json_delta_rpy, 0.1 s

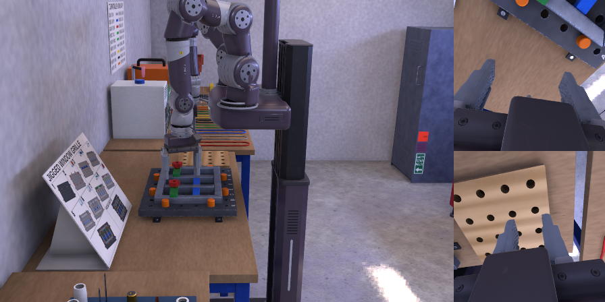R 223 -410 127, 0 0 -100, 0 -100 0, 35. L 236 284 174, 1 -1 -100, -93 -36 0, 90. Base. Camera 161 1751 692, -4 -96 -29, -100 4 2

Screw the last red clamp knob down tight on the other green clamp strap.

{"right": {"position": {"x": 0.1, "y": 0.3, "z": 0.1}}, "left": {"position": {"x": -3.8, "y": 17.7, "z": 0.2}, "rotation": {"roll": 0.0, "pitch": 0.0, "yaw": 2.0}}}
